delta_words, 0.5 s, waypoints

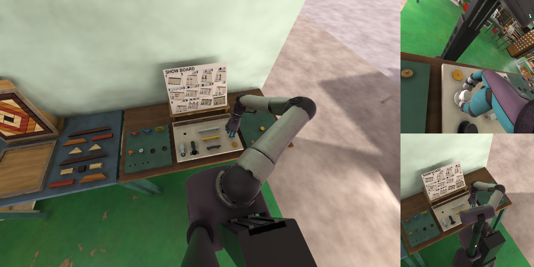R 223 822 473, 0 100 1, -38 1 -92, 33, tips 15 23 124, 24 71 125, 7 72 125, -10 41 66, -22 40 59. Base. Head -12 60. Camera 1752, 0 87 50, 100 0 0

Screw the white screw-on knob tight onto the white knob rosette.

R left 1 up 1 away 2 tipnear 1 ccw 22 open 1t500499500m500500500r500500500l500500499 B500500500
